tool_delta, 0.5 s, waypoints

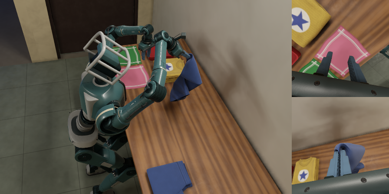R 272 919 1246, 75 64 19, 24 0 -97, 3. L 57 1153 1533, 0 100 1, -71 0 -71, 38. Base. Camera 1384, 3 71 70, 100 -5 0

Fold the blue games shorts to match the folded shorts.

R497493502500500500502 L500500500
